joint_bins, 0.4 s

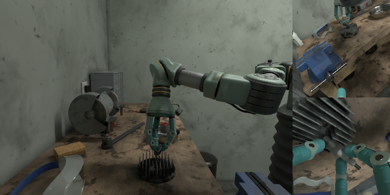R joints 83 -15 77 94 61 141 -3, 554 -361 976, 28 22 -94, 51 79 33, 26, tips 0 -36 147, 12 6 147, -12 7 147. L joints 21 25 -6 137 -120 80 -124, 408 50 1074, 32 -94 -12, -94 -33 12, 142, tips 0 82 147, 71 -41 147, -71 -41 147. Torso joints 361. Camera 909 -22 1209, -66 -73 -17, -75 67 1

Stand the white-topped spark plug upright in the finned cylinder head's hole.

125 127 129 133 131 127 125 20 128 128 128 128 128 128 128 128 128 128 128 128 128 128 128 128 255 128 128 128 128 128 128 128 128 128 128
